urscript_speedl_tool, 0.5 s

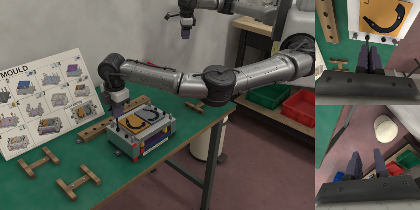R 151 567 1498, 0 100 -1, -4 1 100, 28. L -137 591 828, 1 100 2, 68 0 -73, 6. Base. Camera 754, 0 56 83, 100 -1 0

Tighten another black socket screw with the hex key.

speedl(in_tool([0.000, 0.000, 0.000, 0.00, 0.00, 0.00]), a=5) # right
rq_move(180) # right
speedl(in_tool([-0.003, -0.004, 0.000, 0.04, -0.01, -2.19]), a=5) # left
rq_move(255) # left
set_base([0.000, 0.000, 0.000])
